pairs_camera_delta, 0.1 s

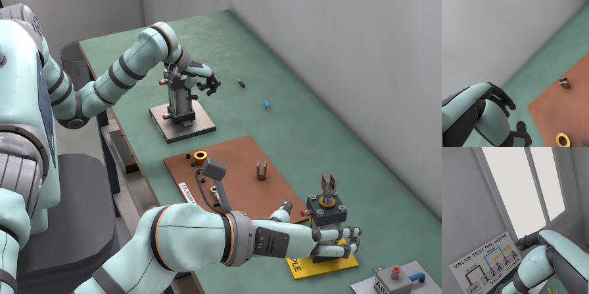R 128 96 798, 57 -16 80, 80 32 -50, 81, tips 13 -10 103, 18 89 104, 3 90 105. L -46 -121 1513, 2 78 63, -88 31 -36, 14, tips 14 -21 91, 14 -58 92, 6 -36 63. Base. Camera 1066, -3 -78 -62

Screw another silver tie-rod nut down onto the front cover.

R: position x=+0 y=+0 z=+0 rotation rx=-0.1 ry=+0.0 rz=+0.0 | L: position x=+19 y=+23 z=-30 rotation rx=+0.0 ry=+7.1 rz=+5.5 thumb thumb_x=+0 thumb_y=+0 thumb_z=+0 index index_x=+0 index_y=+0 index_z=+0 middle middle_x=+0 middle_y=+0 middle_z=+0
